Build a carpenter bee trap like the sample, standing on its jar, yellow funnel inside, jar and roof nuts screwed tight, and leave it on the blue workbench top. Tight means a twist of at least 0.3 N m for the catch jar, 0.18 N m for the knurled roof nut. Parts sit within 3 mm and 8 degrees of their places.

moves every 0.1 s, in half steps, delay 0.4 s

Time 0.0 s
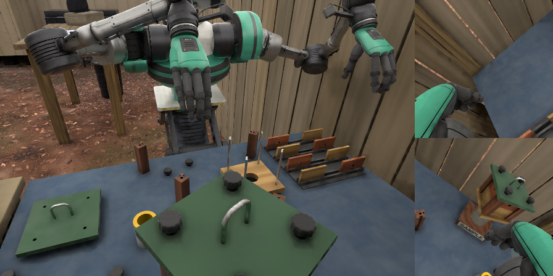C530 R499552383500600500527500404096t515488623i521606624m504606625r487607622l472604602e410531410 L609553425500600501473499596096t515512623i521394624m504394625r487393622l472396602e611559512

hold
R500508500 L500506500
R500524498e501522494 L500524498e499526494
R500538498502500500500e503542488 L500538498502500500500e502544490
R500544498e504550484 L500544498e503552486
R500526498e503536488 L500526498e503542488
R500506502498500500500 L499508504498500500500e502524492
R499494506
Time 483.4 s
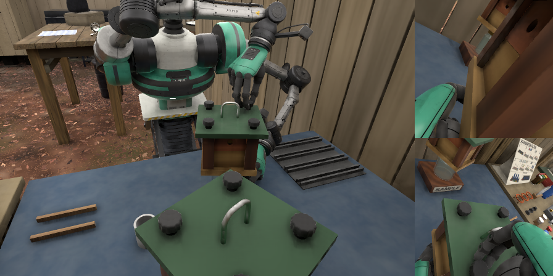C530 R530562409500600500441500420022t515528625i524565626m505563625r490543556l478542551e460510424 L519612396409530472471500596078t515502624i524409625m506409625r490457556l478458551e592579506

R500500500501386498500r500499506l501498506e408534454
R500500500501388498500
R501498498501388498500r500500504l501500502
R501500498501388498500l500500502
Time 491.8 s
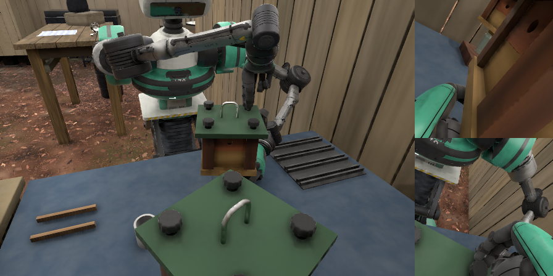C530 R530562409500600500512500599021t515528625i524564626m506563626r491540566l479539559e455533409 L519612396409530472471499596078t515502624i524409626m506409625r490457556l478458551e592579506

R498498499500592500500r500500497l501501497e403488463
R500498500501608498500m500492497
R500498500501614498500r499500497
R500498500501612498500r499500497l500500498e414448499
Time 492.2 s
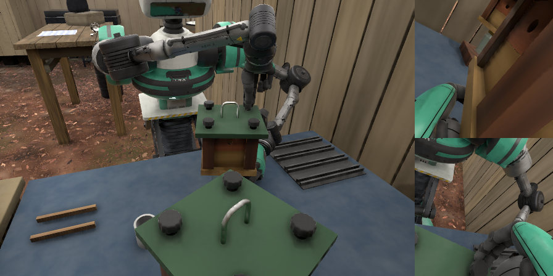C530 R530563409500600500524500597019t514530624i524564625m506563625r491540563l479539557e452534407 L519612396409530472471499596078t515502624i524409626m506409626r490457556l478458551e592579506

R499498502501608498500
R501498503501604498500e459410533
R501498503501604498500t504519494r500501498l500501499
R501498503500606500500
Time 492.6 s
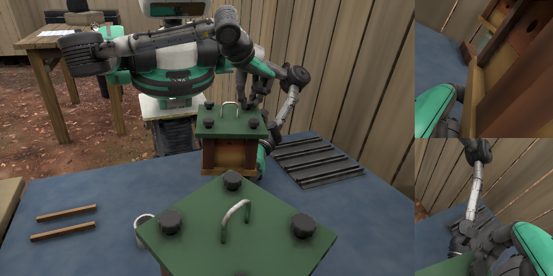C530 R530563409499600499583501555018t514530624i524564625m506563625r490540560l479540554e431530402 L519612396409530472471499596078t515502624i524409626m506409626r490457556l478458551e592579506

R501498503500608500500e536406569
R499498502500612500500r500502499l500501499
R499498502499616502500e578448564
R500498500499616502500e591482543
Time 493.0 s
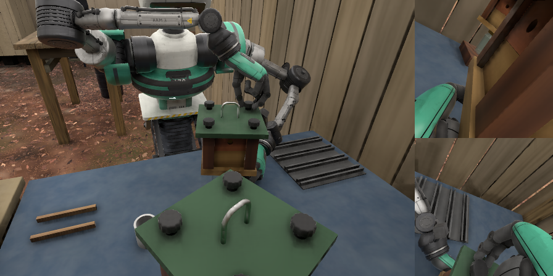C530 R530563409499600500598501481018t513530624i524564625m506563625r490540558l479540552e422513408 L519612396409530472471499596078t514502624i524409626m506409626r490457556l478458551e592579506

R502498501499616502500e597504532
R501498503499616502500e601540508 Lt503465498
R501498503499616502500e602578486
R499498502501612503500e596590486
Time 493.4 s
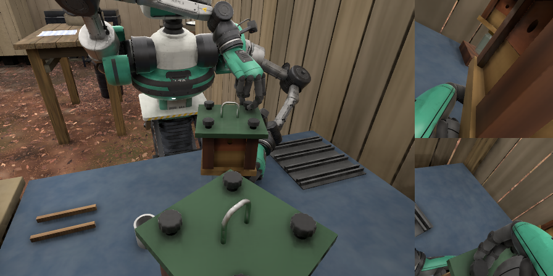C530 R530563409500600501553501415018t514530624i524564625m506563625r490542556l478542551e432497421 L519612396409530472471499596078t514502624i524409626m506409626r490457556l478458551e592579506

R499498502501594503500
R499500504501572503500e556524527
R499498504501540503500
hold
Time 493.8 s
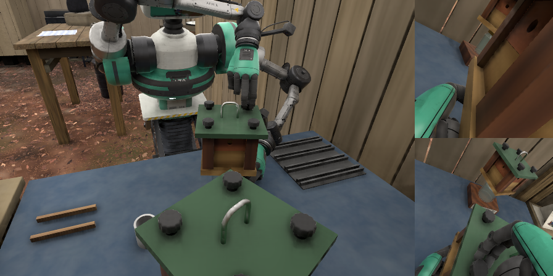C530 R530563409501600500472500404018t514530624i524564625m506563625r490542556l478542551e452504422 L519612396409530472471499596078t515502624i524409626m506409626r490457556l478458551e592579506

R499498502500502500500
R499498502t504518494i498490497
hold
Rt503514496i498493498m500494498
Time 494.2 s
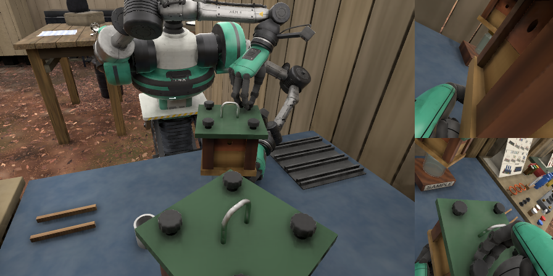C530 R530563409500600500427500431018t514530624i524564625m506563625r490542556l478542551e464512425 L519612396409530472471500596078t515502624i524409626m506409626r490457556l478458551e592579506

Rt501505499i499497499m500498499
R499498502500496500500t500499500i500501500m500501500
R500498500500474500500t500499500m500501500
R498500499500448500500t500498500i500501500m500502500e463478485
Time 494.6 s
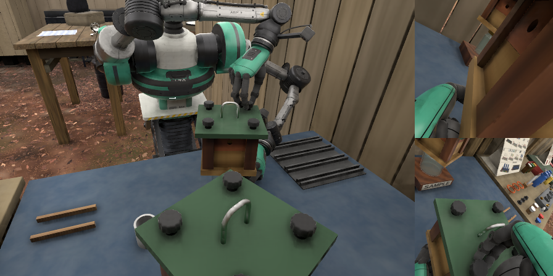C530 R530563409500600500427500432018t515530624i524564625m506563625r490542556l478542551e464512425 L519612396409530472471500596078t515502624i524409626m506409626r490457556l478458551e592579506

R498500499500418500500t499498500i500502500m500502500e441480468
R498498499500398500500t499495500i500505500m500505500r500499501l500499501e423498447
R499498497500388500500t500496500i500504500r500497503l500500503
R499500497500386500500i500501500r500498506l500499503
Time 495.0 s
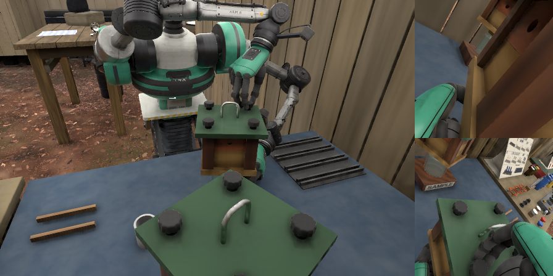C530 R530563409500600500432500427022t515528625i524566626m506564625r490542556l478542551e463512425 L519612396409530472471500596078t515502624i524409626m506409626r490457556l478458551e592579506

R500498500500386500500l501498506e406520452
R500500500501386498500i499499500r500500503
R500500500501386498500r500500502l500500503
R501500498501388498500r500500502l500500502e434560463
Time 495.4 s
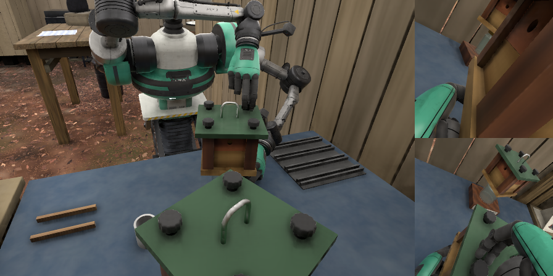C530 R530563409500600500495500400030t514524625i524570626m506569625r490541557l478541552e447510415 L519612396409530472471500596078t515502624i524409626m506409626r490457556l478458551e592579506

R501500498501390498500r500500502
R501500498503392499500r500500502
R501500496502392501500r500500502
R501500498502392501500
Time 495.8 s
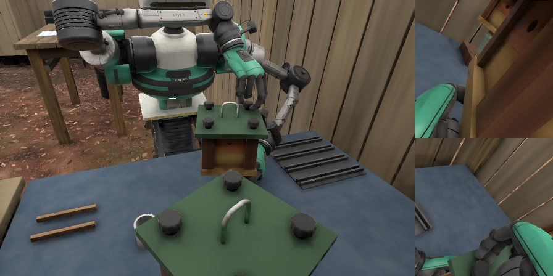C530 R530563409499600500572500431031t515524625i524570626m506570625r490540563l478539558e429518406 L519612396409530472471500596078t515502624i524409626m506409626r490457556l478458551e592579506

R502502501503390499500e554552497
R502502501503386499500e575526508
R500500500500384500500
R499498502500386500500
